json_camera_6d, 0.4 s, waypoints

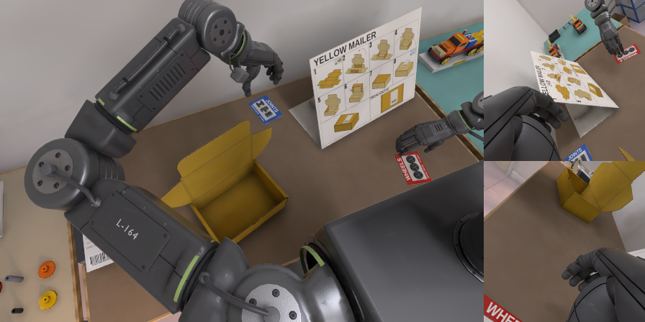R 500 -28 789, 0 46 89, -100 9 -5, 67, tips 13 0 104, 18 79 105, 3 79 105, -10 79 102, -23 80 90. L 43 -163 585, 4 47 88, -84 49 -22, 56, tips 13 -5 104, 18 -73 105, 3 -74 105, -11 -74 102, -23 -76 91. Base. Camera 793, -3 -46 -89
{"right": {"position": [0.500, -0.028, 0.789], "rotation": [0.099, 0.884, -0.457, -0.995, 0.086, -0.049], "gripper": 0.067, "thumb": [0.013, 0.000, 0.104], "index": [0.018, 0.079, 0.105], "middle": [0.003, 0.079, 0.105], "ring": [-0.010, 0.079, 0.102], "little": [-0.023, 0.080, 0.090]}, "left": {"position": [0.043, -0.163, 0.585], "rotation": [0.536, 0.734, -0.416, -0.843, 0.489, -0.224], "gripper": 0.056, "thumb": [0.013, -0.005, 0.104], "index": [0.018, -0.073, 0.105], "middle": [0.003, -0.074, 0.105], "ring": [-0.011, -0.074, 0.102], "little": [-0.023, -0.076, 0.091]}, "base": [0.000, 0.000, 0.000]}

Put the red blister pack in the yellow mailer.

{"right": {"position": [0.540, -0.010, 0.798], "rotation": [0.140, 0.878, -0.459, -0.990, 0.137, -0.039], "gripper": 0.067, "thumb": [0.013, 0.000, 0.104], "index": [0.018, 0.079, 0.105], "middle": [0.004, 0.079, 0.105], "ring": [-0.010, 0.079, 0.102], "little": [-0.023, 0.080, 0.090]}, "left": {"position": [0.042, -0.163, 0.585], "rotation": [0.529, 0.739, -0.418, -0.848, 0.485, -0.214], "gripper": 0.055, "thumb": [0.013, -0.005, 0.104], "index": [0.018, -0.072, 0.105], "middle": [0.003, -0.073, 0.105], "ring": [-0.011, -0.074, 0.102], "little": [-0.024, -0.076, 0.092]}, "base": [0.000, 0.000, 0.000]}
